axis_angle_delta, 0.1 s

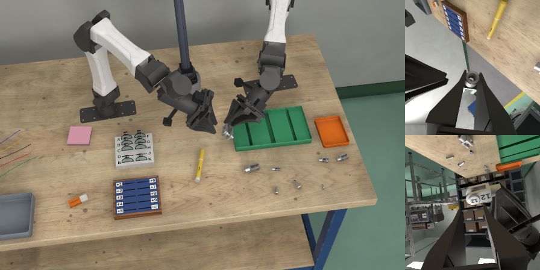R 365 20 199, 29 80 -52, -95 32 -4, 32. L 332 78 168, 42 -72 -55, 28 68 -68, 19. Camera 1292 -172 1394, -60 10 -79, 20 98 -2

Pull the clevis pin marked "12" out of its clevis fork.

right position: 0.2 1.4 -0.1; rotation: 0.22 -0.92 0.33 1.8
left gripper: 0.9
